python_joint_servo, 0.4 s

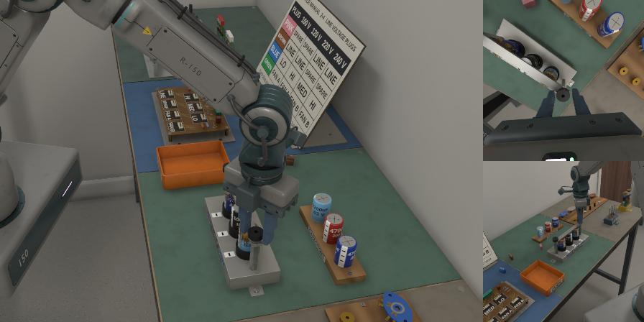R joints 10 30 8 97 -4 53 117, 582 -37 970, 0 1 -100, 89 -46 -1, 34. Torso joints 515. Base. Camera 620 -697 1592, -8 80 -59, 99 14 4
arm.servo_j([0.172, 0.527, 0.132, 1.697, -0.075, 0.925, 2.035])
arm.gripper.move(0.034)
torso.move(0.515)
base.move(0.000, 0.000, 0.000)

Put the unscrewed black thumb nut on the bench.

arm.servo_j([0.279, 0.544, 0.280, 1.692, -0.175, 0.939, 1.543])
arm.gripper.move(0.016)
